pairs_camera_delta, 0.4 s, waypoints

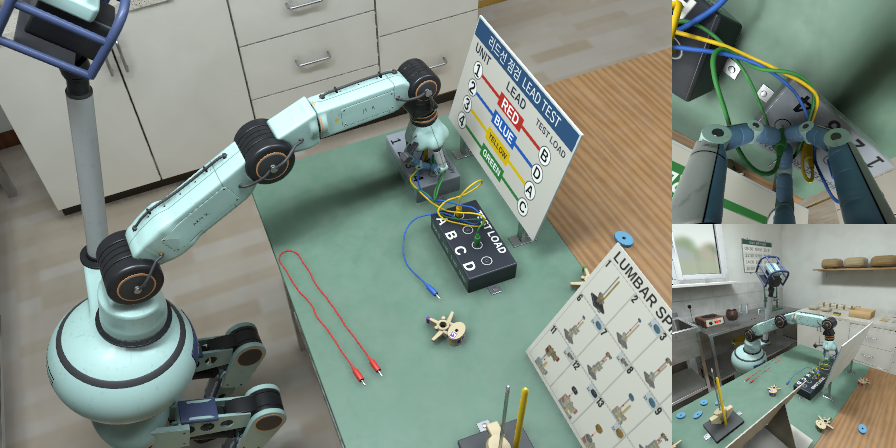R 220 -131 1767, 21 64 74, -45 -61 65, 7, tips 0 -13 132, 7 5 141, -11 7 132. Base. Camera 1322, -10 -66 -74

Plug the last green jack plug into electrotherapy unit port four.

position x=+1 y=+4 z=+5 grip=-7 thumb thumb_x=+0 thumb_y=+9 thumb_z=-6 index index_x=-4 index_y=-3 index_z=-2 middle middle_x=+11 middle_y=-10 middle_z=-9 | base forward=+0 left=+0 turn_left=+0.0
